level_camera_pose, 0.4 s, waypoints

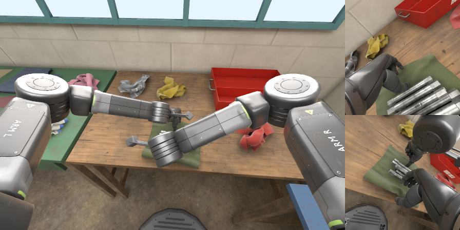R -13 520 254, -2 100 -9, 22 9 97, 46, tips 15 17 124, 21 77 125, 4 77 125, -13 78 122, -28 80 109. L 26 558 422, 17 98 -5, -25 0 -97, 29, tips 15 -17 124, 15 -77 125, 6 -44 75, -10 -40 66, -21 -39 59. Base. Head 4 46. Camera 1373, 0 75 66, 100 0 0
R497630314498600491522509597046t500500500i500500500m500500500r500500500l500500500 L506640355517598495475500403029t500500500i500500500m500500500r500500500l500500500 B500500500 E500500

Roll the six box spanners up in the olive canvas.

R496630314497599490522510597055t500495500i500505500m500505500r500504500l500504500 L506640355517598495475499403032t500503500i500499500
